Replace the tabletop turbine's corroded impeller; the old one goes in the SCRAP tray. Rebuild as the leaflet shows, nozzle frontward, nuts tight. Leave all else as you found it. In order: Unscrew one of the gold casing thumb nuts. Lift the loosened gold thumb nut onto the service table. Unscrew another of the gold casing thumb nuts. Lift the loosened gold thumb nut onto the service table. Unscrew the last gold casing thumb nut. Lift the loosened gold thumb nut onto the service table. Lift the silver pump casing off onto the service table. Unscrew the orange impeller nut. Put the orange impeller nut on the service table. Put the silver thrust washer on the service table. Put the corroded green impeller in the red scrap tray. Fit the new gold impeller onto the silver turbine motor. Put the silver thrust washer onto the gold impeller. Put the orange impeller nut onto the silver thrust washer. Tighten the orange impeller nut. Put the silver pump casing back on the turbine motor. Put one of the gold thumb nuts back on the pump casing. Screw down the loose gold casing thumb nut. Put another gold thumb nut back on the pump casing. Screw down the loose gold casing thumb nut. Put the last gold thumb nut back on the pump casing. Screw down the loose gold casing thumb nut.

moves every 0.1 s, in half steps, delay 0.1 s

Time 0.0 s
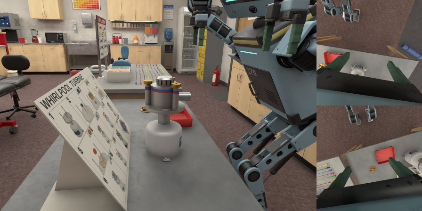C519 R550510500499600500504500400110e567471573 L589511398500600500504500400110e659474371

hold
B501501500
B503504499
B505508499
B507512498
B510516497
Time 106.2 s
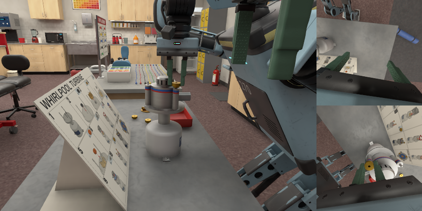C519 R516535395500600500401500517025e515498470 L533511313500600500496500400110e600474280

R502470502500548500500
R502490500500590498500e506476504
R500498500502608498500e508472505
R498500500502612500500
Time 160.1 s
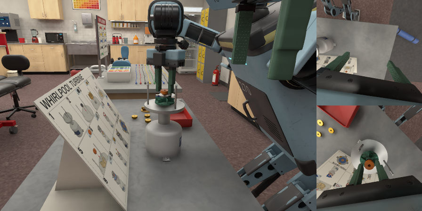C519 R508543407500600500577500436035e517487483 L533511313500600500496500400110e600474280

R498500500500606500500
R500500500502606500500
R500502500500604498500e512472495
R500502500500604500500
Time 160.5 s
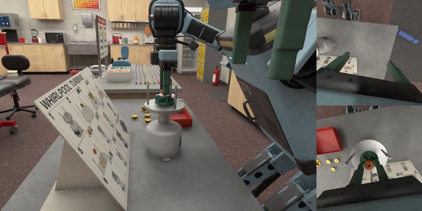C519 R508543407500600500507500400035e519483482 L533511313500600500496500400110e600474280

R500500500500606500500
R500500500500606500500e514472493
R498500500500604500500
R500500500500604500500
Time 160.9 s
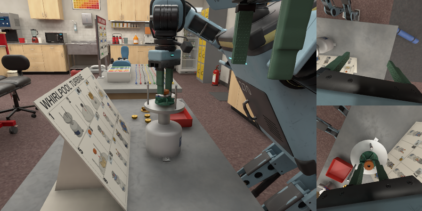C519 R508543407500600500434500425035e522476481 L533511313500600500496500400110e600474280

R500500500500606500500e519468489
R500500500500598500500
R500500500500560500500
hold
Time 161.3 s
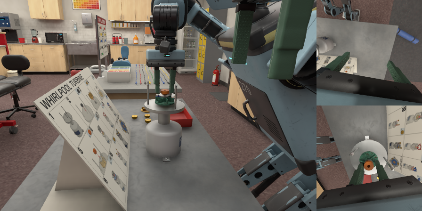C519 R508543407500600500401500489035e526470479 L533511313500600500496500400110e600474280

R500500500500502500500
hold
R500500500500492500482
R500500500500456500500e494510506
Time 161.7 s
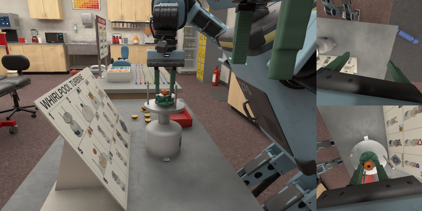C519 R508543407500600500400500492033e526469478 L533511313500600500496500400110e600474280

R498500500500416500500
R498500500500398500500e481530511
R498500500498394500500
R498500500498394500500e483532513
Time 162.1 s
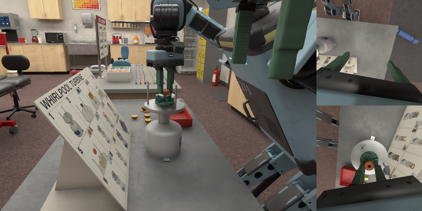C519 R509543407500600500424500435026e524473480 L533510313500600500496500400110e600474280

R498500500498396500500
R498500500498394500500e488526507
R498500500498394502500
R498500500498394502500
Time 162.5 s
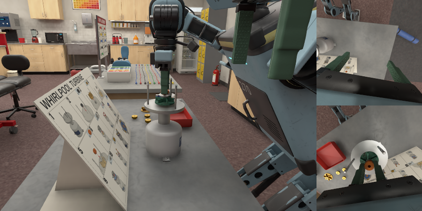C519 R509543407500600500494500400026e520480482 L533511313500600500496500400110e600474280

R498500500498394500500e490526505
R498500500498394500500
R498500500498394500500
R498500500498394500500e492522501
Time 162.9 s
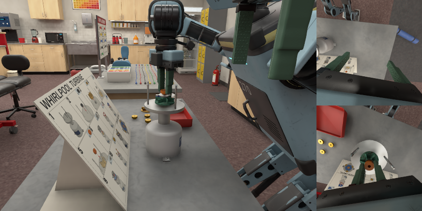C519 R509543407500600501567501426026e518486482 L533511313500600500496500400110e600474280

R498500498498396500500
R498500498498394500500
R498500498498394500500e494520502
R500500498498394500500
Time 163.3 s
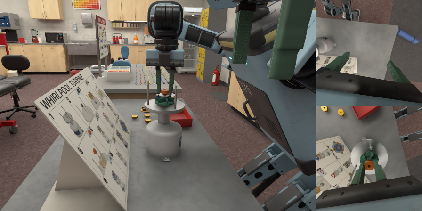C519 R508543407500600501600500497026e516491483 L533511313500600500496500400110e600474280

R500500498498396500500
R500500498498394500500e496516500
R500500498498394500500
R500500498498394500500
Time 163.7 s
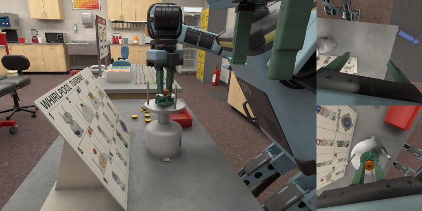C519 R508543407500600500572500570026e515495483 L533511313500600500496500400110e600474280

R500500498498394500500e496516498
R500500498498394500500
R500500500498396500500
R500498500498394500500e498510500
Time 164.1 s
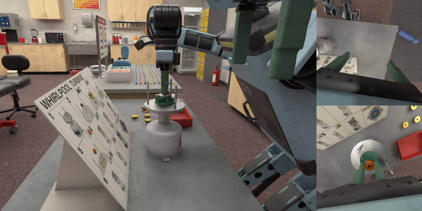C519 R508543407500600501500499600026e514499482 L533511313500600500496500400110e600474280

R500496500498394500500
R500496500498396500500
R500494500498394500500
R500492500498394500500e498510498
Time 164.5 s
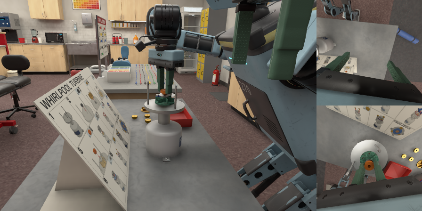C519 R508543407500600501429499570026e514502481 L533511313500600500496500400110e600474280

R500490500498402500500e500502502
R500490500498438500500e500500500
Re500500500
hold
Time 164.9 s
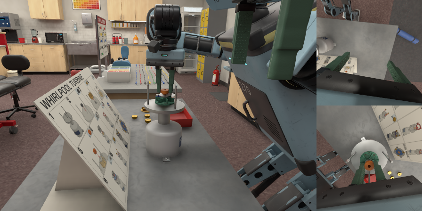C519 R508543407499600500402499520026e513504481 L533511313500600500496500400110e600474280

hold
R500500500500500500500
hold
hold
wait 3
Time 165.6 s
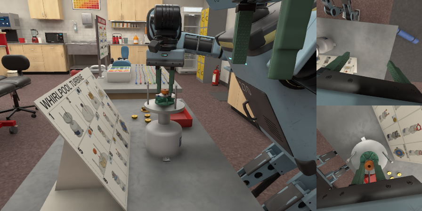C519 R508543407499600500402499520026e513504481 L533511313500600500496500400110e600474280

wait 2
R500496500500548498510
R500492500500594498508
R500494500500610500500e502484504
R500500500500610500500
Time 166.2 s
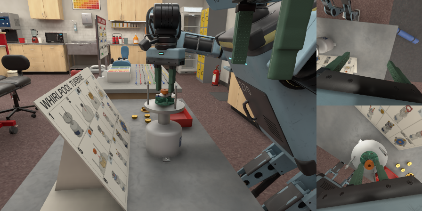C519 R508542406500600500420500560034e513504481 L533511313500600500496500400110e600474280

R500500500500610500500e504482506
R500502500500610500500
R500500500502612498500
R500500500502612498500e504484504
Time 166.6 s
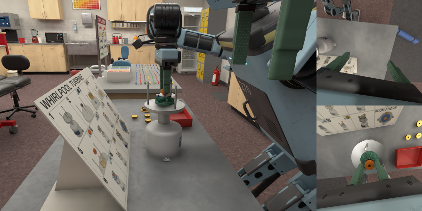C519 R508542407500600500492500600034e514500482 L533511313500600500496500400110e600474280

R500502500500612500500
R502500500500610500500
R500500500500610500500e506478504
R500502500502612498500
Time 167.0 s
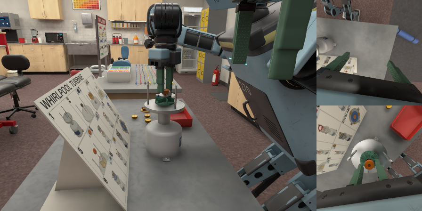C519 R509543407500600500569500572034e515497483 L533511313500600500496500400110e600474280

R500500500502610498500
R500500500500610500500e506478500
R500500500500612500500
R500500500500612500500
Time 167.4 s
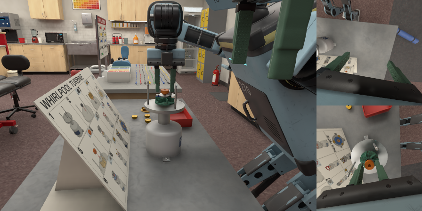C519 R508543407500600500600500497034e516492483 L533511313500600500496500400110e600474280

R498502500500612500500e508476501
R500502500500610498500
R500500500500610498500
R500500500500612500500e510472499
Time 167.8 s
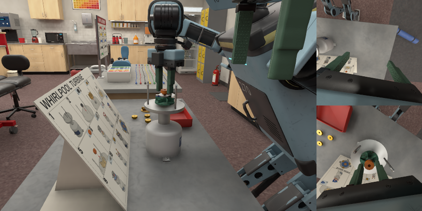C519 R508543407500600500564500423034e517487483 L533511313500600500496500400110e600474280

R500500500500612500500
R500500500500610498500e512470497
R500502500500610498500
R500500500500604500500
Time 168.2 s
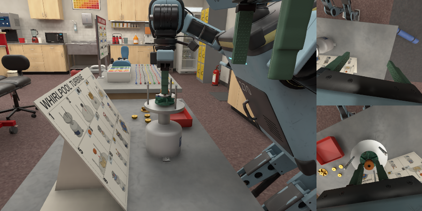C519 R508543407500600500485500401034e520482482 L533511313500600500496500400110e600474280

R500500500500564500500
R500500500500522500500
hold
hold
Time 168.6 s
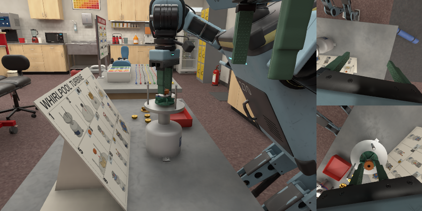C519 R508543407500600500448500415034e521478482 L533511313500600500496500400110e600474280

R500500500500456500482e498506500
R500500500500412500500
R500500500500398500500
R500500500500398500500e490522503
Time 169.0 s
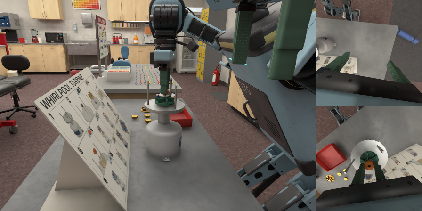C519 R508543407500600500488500401026e520481482 L533511313500600500496500400110e600474280

R500500500498398502500
R500500500498398500500
R500500500500398500500e492522501
R500500500500396500500
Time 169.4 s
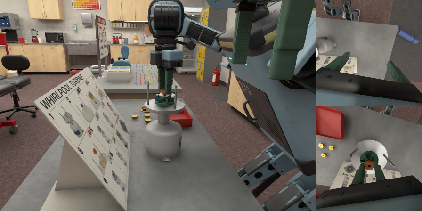C519 R508543407500600500561500421026e518486483 L533511313500600500496500400110e600474280

R500500500498398500500
R500500500498398500500e494520504
R500500500500398500500
R500500500500396500500
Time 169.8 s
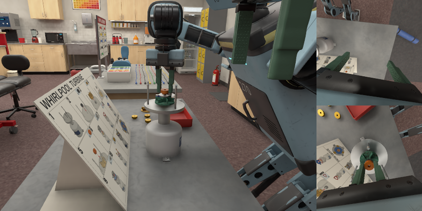C519 R508543407500600500599500486025e516491483 L533511313500600500496500400110e600474280

R500500500500398500500e494520498
R500500500500398500500
R500500500498398500500e496516500
R500500500498396500500
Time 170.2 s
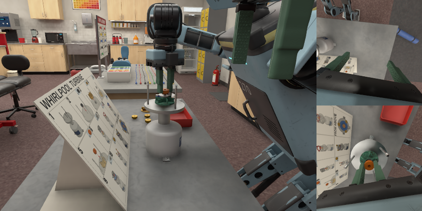C519 R509543407500600500580500560025e515496482 L533511313500600500496500400110e600474280

R500500500498396502500
R500500500500398502500e498510500
R500500500500398502500
R500500500500398500500
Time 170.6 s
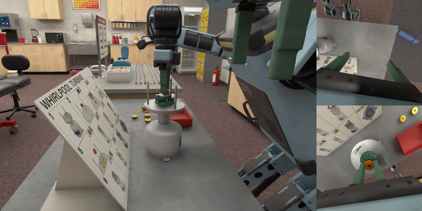C519 R508543407500600500515500599025e514499482 L533511313500600500496500400110e600474280

R500498500500398500500e498510498
R500496500500396500500
R500496500498396500500
R500498500498398500500e498510498
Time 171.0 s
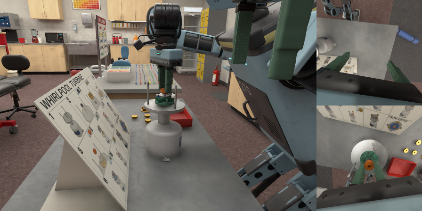C519 R509542407500600500441500581025e514501482 L533511313500600500496500400110e600474280

R500498500500398502500
R500496500500404502500
R500498500500440500500
hold
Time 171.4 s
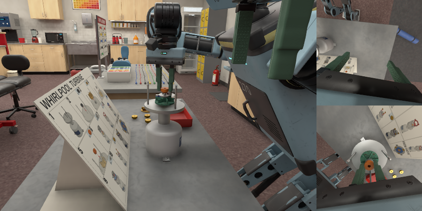C519 R509542407500600500402500522025e513504481 L533511313500600500496500400110e600474280

hold
R500500500500500500500
hold
R500496500
R500472500500508500500
R500446502500522500500e508454501
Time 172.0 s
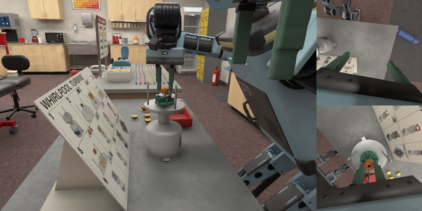C519 R508542407500600500402500519025e513504481 L533511313500600500496500400110e600474280

R493424512500548500500e517422513
R480418529500572500500e521424523
R458444559500584498500e517454547
R438480588500590498500e521464576
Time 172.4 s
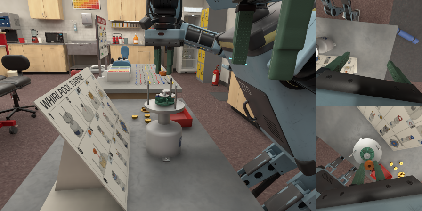C519 R506527410499600500414499551025e516491483 L533511313500600500496500400110e600474280

R429498602500590500500e523476582
R429500604500588500500e521490576
R429500602502588500500e520498565
R427498603502588500500e520496555
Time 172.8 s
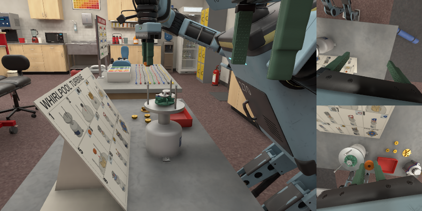C519 R492524431500600499465501594025e521486500 L533511313500600500496500400110e600474280

R429500602502588500500
R429502602502588500500
R429512600502594500500
R434526596500600500500e510508529
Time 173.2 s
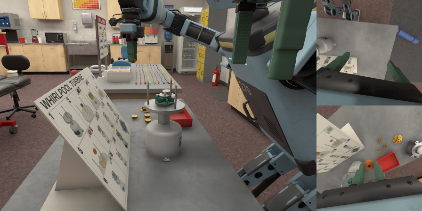C519 R477524453501600500532500595025e524487510 L533511313500600500496500400110e600474280

R444548583500604502500
R456568563502606502500
R469596542502604500500
R480612525500602500500
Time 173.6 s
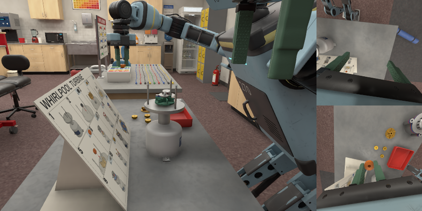C519 R465534471500600500590500544025e526491516 L533511313500600500496500400110e600474280

R491620511500596500500
R498622504500592500500e497548512
R500624500500590500500e494548504
R500622498500588500500e494548500
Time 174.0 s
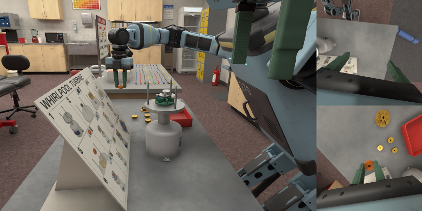C519 R462560475500600500596500473025e524502519 L533511313500600500496500400110e600474280

R500608498500576500500
R500590500498562500500
R502566500498538500500
R500542500500516500500
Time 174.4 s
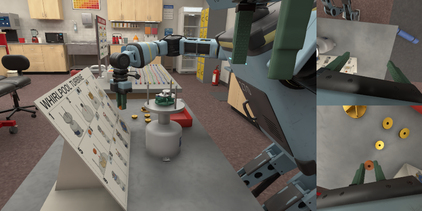C519 R462584475500600500565500424025e523513519 L533511313500600500496500400110e600474280

R500530500500506500500
R500526500
R500516500
hold
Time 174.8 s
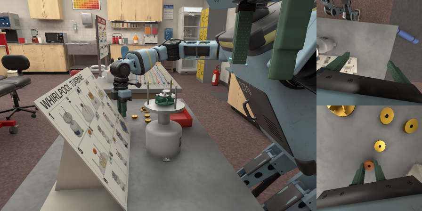C519 R462592475500600500559500419025e523517518 L533511313500600500496500400110e600474280

hold
R500502500
R500504500
hold
hold
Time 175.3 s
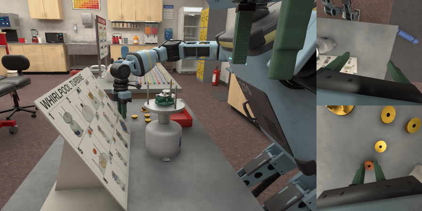C519 R462593475500600500559500420025e522518518 L533511313500600500496500400110e600474280

R500502500500500500511
hold
hold
hold
